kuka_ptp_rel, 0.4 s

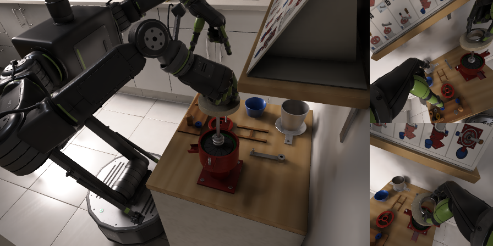R joints 99 44 -75 99 -101 72 -115, 549 -118 319, 1 39 -92, 100 0 1, 36, tips 15 10 124, 14 77 125, 6 45 63, -10 43 56, -22 42 51. L joints 110 40 -81 114 79 -86 79, 461 86 324, 0 -18 -98, -100 0 0, 72, tips 15 12 123, 15 -106 123, 6 -43 74, -10 -40 66, -21 -39 59. Torso joints 341. Base. Camera 687 -588 686, -34 66 -68, 92 37 -10

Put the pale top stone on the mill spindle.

R: PTP_REL {A1 -9.94, A2 2.77, A3 -3.74, A4 5.02, A5 -9.65, A6 -8.66, A7 3.56}
R: GRIP(20.6)
